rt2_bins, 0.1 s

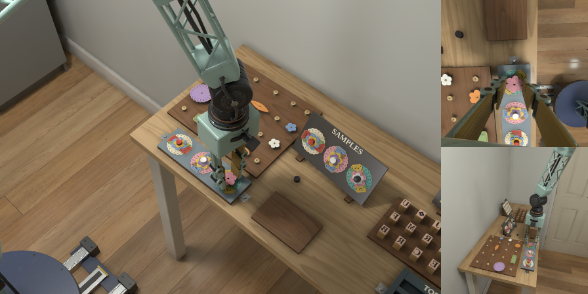R 620 -423 51, 0 0 -100, -98 18 0, 39. Base. Camera 75 -902 1185, 43 40 -81, 67 -74 -1

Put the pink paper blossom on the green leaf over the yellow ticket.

0 128 128 127 128 128 128 203 128 128 128
